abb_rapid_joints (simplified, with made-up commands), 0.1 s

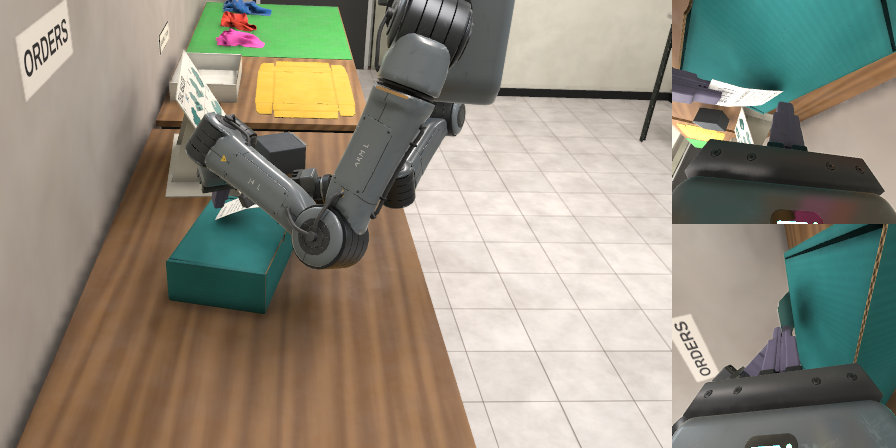R joints -14 15 -68 102 71 -5 -86, 337 -53 152, 97 -4 -26, -26 1 -97, 0. L joints 17 19 -33 108 -73 -52 57, 420 12 175, 27 -45 -85, 86 51 0, 0. Torso joints 549. Base. Camera 79 1286 863, 7 -87 -49, -99 -10 5
T_ROB_R: MoveAbsJ [-14.4,14.8,-68.3,102.0,70.9,-5.0,-86.1], v10, fine, tool0;
T_ROB_R: g_MoveTo 0.3;
T_ROB_L: MoveAbsJ [16.6,19.1,-33.4,107.7,-73.1,-51.9,57.4], v10, fine, tool0;
T_ROB_L: g_MoveTo 0.0;
Set_torso [548.9];
Set_base [0.0,0.0,0.0];

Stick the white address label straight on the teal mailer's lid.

T_ROB_R: MoveAbsJ [-16.2,7.6,-65.1,92.3,68.8,0.0,-83.8], v400, fine, tool0;
T_ROB_R: g_MoveTo 0.0;
T_ROB_L: MoveAbsJ [16.5,19.0,-33.4,107.7,-72.9,-52.0,57.3], v10, fine, tool0;
